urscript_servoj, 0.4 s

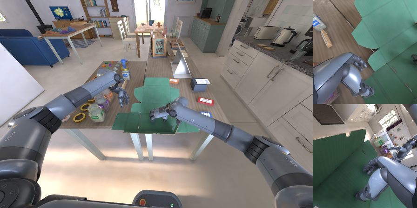R joints 43 38 -57 99 68 -50 -41, 555 19 841, 27 6 -96, -5 100 4, 60, tips 16 8 124, 27 84 125, 6 85 125, -16 85 121. L joints 54 53 -50 74 82 -79 29, 625 263 905, -53 -20 -82, -85 9 52, 61, tips 16 -8 124, 27 -85 125, 6 -85 125, -16 -86 121. Torso joints 664. Base. Head 4 45. Camera 126 5 1421, 70 5 -71, 7 -100 0
servoj([0.7592, 0.6573, -1.0021, 1.7323, 1.1870, -0.8644, -0.7178]) # right
rq_move(95) # right
set_thumb([0.016, 0.008, 0.124]) # right
set_index([0.027, 0.084, 0.125]) # right
set_middle([0.006, 0.085, 0.125]) # right
set_ring([-0.016, 0.085, 0.121]) # right
servoj([0.9403, 0.9267, -0.8644, 1.3002, 1.4320, -1.3870, 0.5021]) # left
rq_move(94) # left
set_thumb([0.016, -0.008, 0.124]) # left
set_index([0.027, -0.085, 0.125]) # left
set_middle([0.006, -0.085, 0.125]) # left
set_ring([-0.016, -0.086, 0.121]) # left
set_torso([0.664])
set_base([0.000, 0.000, 0.0000])
set_head([0.0689, 0.7923])

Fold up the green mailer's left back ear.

servoj([0.7534, 0.6418, -1.0145, 1.6903, 1.2045, -0.8530, -0.7537]) # right
rq_move(94) # right
set_thumb([0.018, 0.009, 0.124]) # right
set_index([0.027, 0.088, 0.125]) # right
servoj([0.9614, 0.8947, -0.8729, 1.2394, 1.4328, -1.3923, 0.4780]) # left
rq_move(93) # left
set_index([0.027, -0.086, 0.125]) # left
set_torso([0.663])
set_base([0.000, 0.000, 0.0001])
set_head([0.0672, 0.7935])
